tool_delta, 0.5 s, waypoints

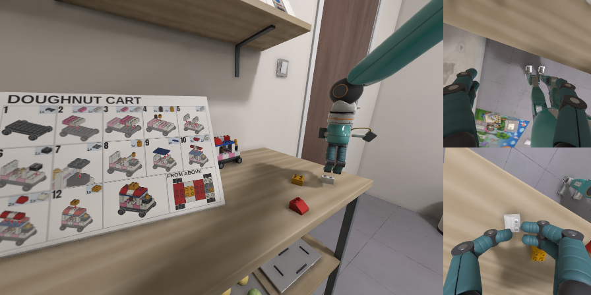R 340 195 435, 0 100 -1, -47 -1 -88, 13, tips 0 -16 129, 12 14 131, -12 15 131. L -390 16 -122, -1 100 0, 69 1 72, 126, tips 0 75 145, 12 -74 147, -12 -74 147. Base. Head -46 15. Camera 238, 0 27 96, 100 0 0

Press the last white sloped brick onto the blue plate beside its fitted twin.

R500500522500500500499t500500500i500500500m500500500 L500500500 E500500
